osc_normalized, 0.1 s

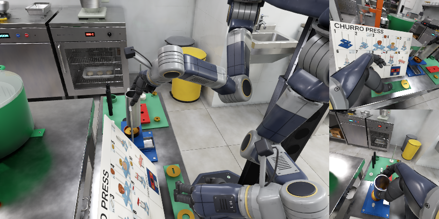R 511 -41 248, 47 -6 -88, -14 -99 -1, 44, tips 15 14 125, 24 73 125, 6 73 126, -10 43 56, -22 42 51. L 387 287 191, 7 -74 -67, -100 -9 0, 59, tips 15 -9 124, 23 -84 125, 6 -84 125, -10 -41 66, -21 -39 60. Base. Camera 532 580 643, -17 -79 -59, -98 18 4

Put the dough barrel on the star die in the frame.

[0.022, 0.003, -0.032, 0.000, 0.000, 0.000, 0.39, 0.000, 0.000, 0.000, 0.000, 0.000, 0.000, 0.000, 0.000, 0.000, 0.000, 0.000, 0.000, 0.000, 0.000, 0.000, 0.000, 0.000, 0.000, 0.000, 0.000, 0.000, -0.23, 0.000, 0.000, 0.000, 0.000, 0.000, 0.000, 0.000, 0.000, 0.000, 0.000, 0.000, 0.000, 0.000, 0.000, 0.000, 0.000, 0.000, 0.000]
